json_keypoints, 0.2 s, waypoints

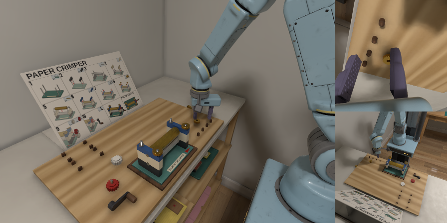R 455 -62 902, 0 0 -100, 78 62 0, 44. Camera 207 479 1277, 50 -69 -52, -81 -59 2
{"arm": {"points": [455.1, -62.2, 1022.4, 430.1, -81.7, 902.3, 480.4, -41.6, 902.5]}}

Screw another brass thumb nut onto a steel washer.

{"arm": {"points": [458.8, -81.8, 1006.4, 444.7, -110.3, 886.3, 473.6, -52.9, 886.5]}}
